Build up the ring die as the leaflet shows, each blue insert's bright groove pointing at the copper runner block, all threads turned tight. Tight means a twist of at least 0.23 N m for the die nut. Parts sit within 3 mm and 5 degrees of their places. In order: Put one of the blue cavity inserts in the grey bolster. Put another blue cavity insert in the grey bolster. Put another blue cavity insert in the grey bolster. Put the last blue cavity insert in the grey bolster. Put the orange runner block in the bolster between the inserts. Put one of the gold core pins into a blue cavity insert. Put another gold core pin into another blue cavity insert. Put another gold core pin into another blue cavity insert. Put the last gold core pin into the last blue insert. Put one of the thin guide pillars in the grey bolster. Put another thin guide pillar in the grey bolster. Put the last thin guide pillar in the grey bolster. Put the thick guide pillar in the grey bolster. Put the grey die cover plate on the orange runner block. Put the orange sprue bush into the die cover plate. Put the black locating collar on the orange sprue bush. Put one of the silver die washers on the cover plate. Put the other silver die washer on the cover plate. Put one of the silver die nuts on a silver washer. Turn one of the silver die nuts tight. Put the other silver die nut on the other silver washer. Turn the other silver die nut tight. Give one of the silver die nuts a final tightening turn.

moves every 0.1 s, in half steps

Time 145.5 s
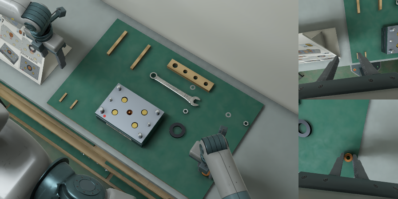C566 R541909364500600500582501443031e555812285 L411875455499600500582501443068e332793481

R496470501
R489440506
R471412521e511476517
R450402536e513482538
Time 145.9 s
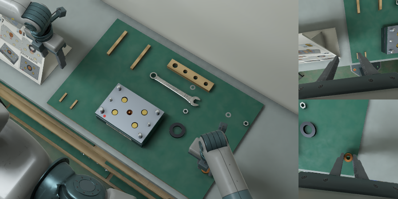C566 R539901366500600501582501443031e555809285 L411875455499600500582501443068e332793481

R424410555
R408428568
R396452578
R391468582
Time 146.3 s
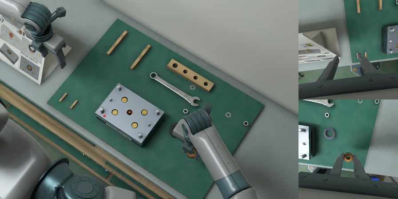C566 R526888377500600501582500443031e557811298 L411875455499600500582501443068e332793481

R387482583500500500500
R385490584
R385496584e469544642
R385498584e459542642
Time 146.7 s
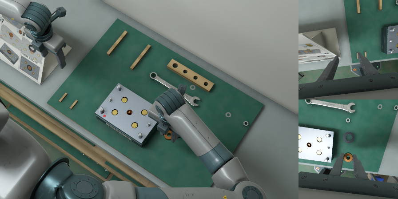C566 R509886389500600500582500443031e554820320 L411875455499600500582501443068e332793481

R387500583
R385502584
R387510583
R391516579
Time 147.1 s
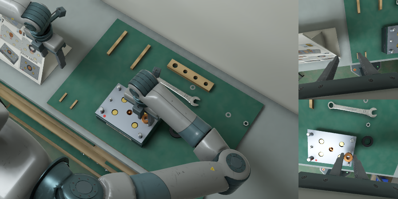C566 R490887404500600500582500443031e545827344 L411875455499600500582501443068e332793481

R410524564
R436528545
R463522525
R485512510
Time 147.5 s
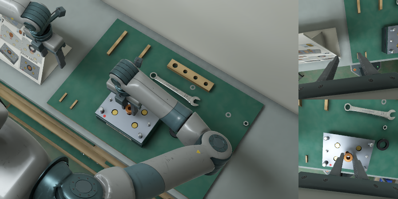C566 R476892416500600500582500443031e536832356 L410875455499600500582501443068e332793481

hold
hold
hold
hold
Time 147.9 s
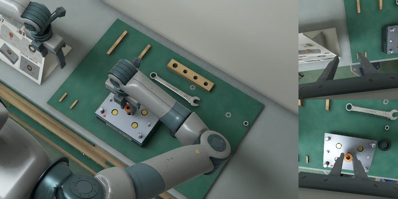C566 R475892416500600500582500443031e536833357 L411875455499600500582501443068e332793481

R500506497
R502512496
R502520496
R502522496
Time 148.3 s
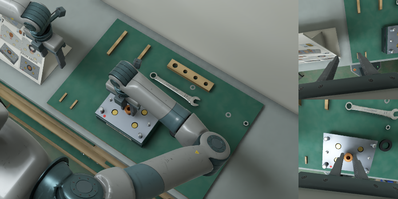C566 R475895416500600500582500443031e535834356 L410875455499600500582501443068e332793481

R500524497
R500524497
R500518497e500502500
hold
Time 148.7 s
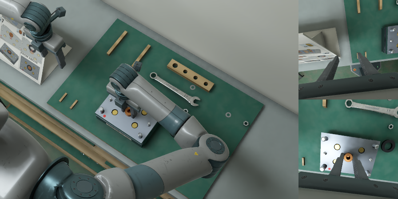C566 R475898416500600500582500443031e535835355 L410875455499600500582501443068e332793481

hold
hold
R500500497500500500540
R500496497500500500540
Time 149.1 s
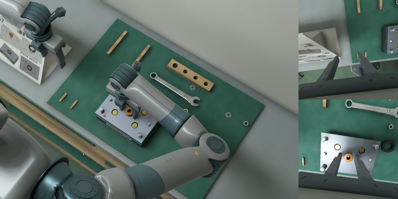C566 R475898416500600500582500443061e535835355 L410875455499600500582500443068e332793481

R505474496500500500528
R512448495
R534424488
R559418480
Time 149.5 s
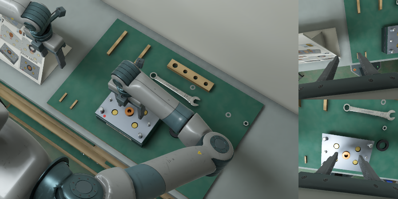C566 R478890415500600501582500443074e537832355 L410875455499600500582500443068e332793481

R587430473
R607452466
R619476462
R622498462
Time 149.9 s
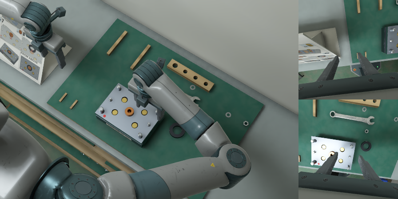C566 R493883410500600501582501443074e547823344 L411875455499600500582500443068e331793481

R617524463
R607550467e526488419
R587578473
R563596479
